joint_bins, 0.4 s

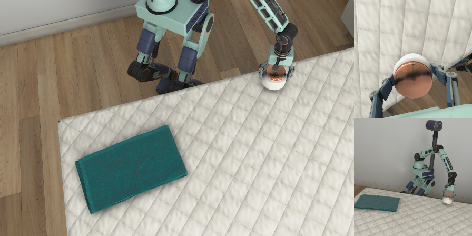R joints -91 56 -3 78 3 46 64, 37 591 684, 0 0 -100, 39 -92 0, 105. Torso joints 236. Camera 1014 790 2039, -37 -31 -88, -52 85 -8

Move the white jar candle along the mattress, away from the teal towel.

113 165 132 53 124 166 133 170 128
